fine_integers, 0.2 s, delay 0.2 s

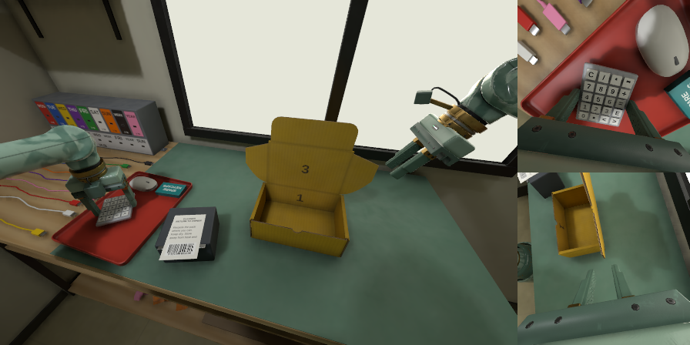R 647 -199 186, 0 48 -88, 100 1 0, 30. L 491 522 28, 0 -1 -100, 57 -82 1, 84. Base. Head 14 38. Camera 218 21 458, 76 19 -62, 24 -97 0
64692,-19948,18647,-19272,-19528,-4947,2982,49103,52226,2783,29871,9394,-12,8369,0,0,0,2446,6640

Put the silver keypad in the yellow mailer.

64656,-19980,18692,-19270,-19530,-4955,2982,49325,51262,9409,30026,9153,50,8108,5,1,1,2441,6640
